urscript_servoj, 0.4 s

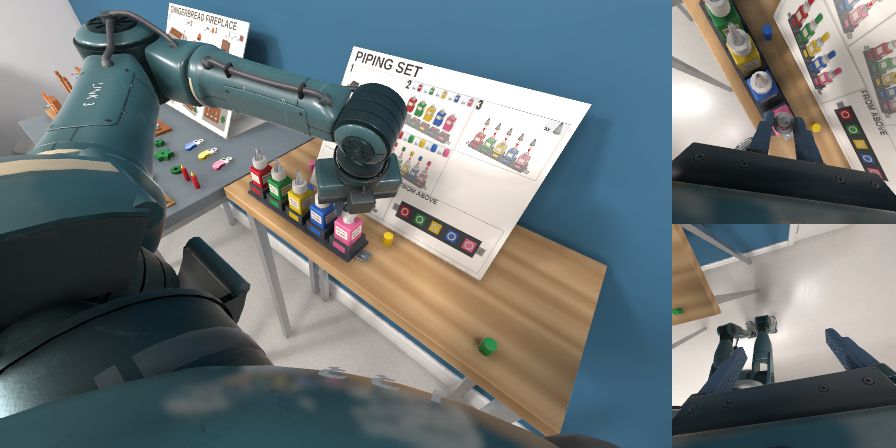R joints 119 80 -83 127 -63 114 -127, 287 -326 242, 1 0 -100, 0 -100 0, 110. L joints 105 61 -104 135 74 -98 122, 376 278 105, 27 31 -91, 76 -65 0, 28. Torso joints 366. Base. Camera 89 53 436, 52 47 -72, 67 -75 0
servoj([2.0751, 1.4032, -1.4452, 2.2229, -1.0986, 1.9952, -2.2139]) # right
rq_move(0) # right
servoj([1.8322, 1.0727, -1.8074, 2.3529, 1.2928, -1.7053, 2.1239]) # left
rq_move(190) # left
set_torso([0.366])
set_base([0.000, 0.000, 0.0000])

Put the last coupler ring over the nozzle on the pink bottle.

servoj([2.0750, 1.4018, -1.4452, 2.2215, -1.0983, 1.9957, -2.2137]) # right
servoj([1.8287, 1.0696, -1.8079, 2.3461, 1.3013, -1.7037, 2.1189]) # left
rq_move(160) # left
set_base([0.000, 0.000, 0.0001])
